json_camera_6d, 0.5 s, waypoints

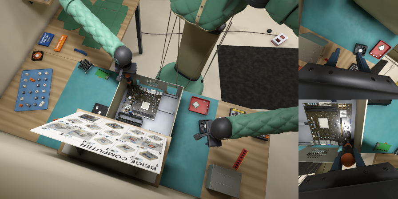R -122 -130 1079, 1 36 93, -100 -5 3, 32. L 287 188 926, 1 36 93, 0 -93 36, 50. Base. Camera 1138, -1 -36 -93
{"right": {"position": [-0.122, -0.130, 1.079], "rotation": [-0.060, 0.930, -0.361, -0.998, -0.052, 0.032], "gripper": 0.032}, "left": {"position": [0.287, 0.188, 0.926], "rotation": [-1.000, 0.003, 0.008, 0.000, -0.934, 0.358], "gripper": 0.050}, "base": [0.000, 0.000, 0.000]}

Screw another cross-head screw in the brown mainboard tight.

{"right": {"position": [-0.119, -0.128, 1.080], "rotation": [-0.933, 0.338, -0.123, -0.360, -0.870, 0.337], "gripper": 0.000}, "left": {"position": [0.287, 0.188, 0.926], "rotation": [-1.000, 0.003, 0.008, 0.000, -0.934, 0.357], "gripper": 0.050}, "base": [0.000, 0.000, 0.000]}
